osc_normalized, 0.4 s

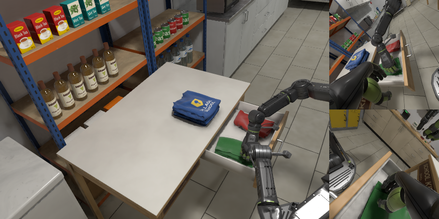R 420 -26 747, 1 -10 -99, -15 98 -10, 28, tips 15 25 125, 21 68 125, 4 68 125, -12 69 122, -28 71 109. L 371 133 913, 5 -7 -100, -47 88 -9, 40, tips 14 -20 125, 21 -75 125, 4 -74 125, -13 -75 122, -28 -77 110. Base. Camera 206 924 1872, 49 -59 -64, -82 -57 -10

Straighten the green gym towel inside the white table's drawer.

[0.004, -0.004, -0.046, -0.003, -0.011, 0.042, 0.42, 0.000, 0.000, 0.000, 0.000, 0.000, 0.000, 0.000, 0.000, 0.000, 0.000, 0.000, 0.000, 0.000, 0.000, 0.000, 0.000, 0.000, 0.000, 0.000, 0.000, 0.000, 0.16, 0.000, 0.000, 0.000, 0.000, 0.000, 0.000, 0.000, 0.000, 0.000, 0.000, 0.000, 0.000, 0.000, 0.000, 0.000, 0.000, 0.000, 0.000]
